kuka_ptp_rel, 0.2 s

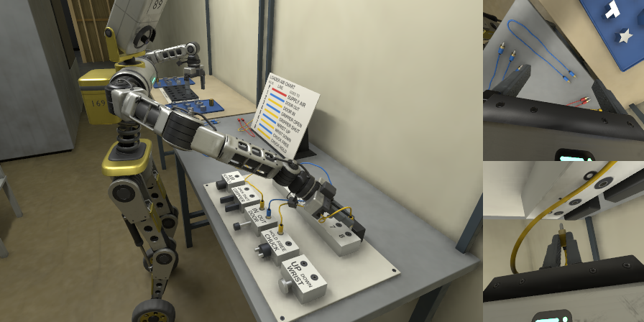R joints 87 55 -119 57 33 -25 88, 650 -569 978, 74 -43 -51, 50 87 0, 11. L joints 107 106 -93 125 94 -103 -21, 260 440 1067, 0 0 -100, 64 77 0, 110. Torso joints 475. Base. Camera 282 -1121 1491, 12 86 -49, 99 -14 0

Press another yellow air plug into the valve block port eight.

R: PTP_REL {A1 -1.57, A2 -0.54, A3 0.71, A4 -1.07, A5 -1.32, A6 0.55, A7 1.31}
R: GRIP(0.1)
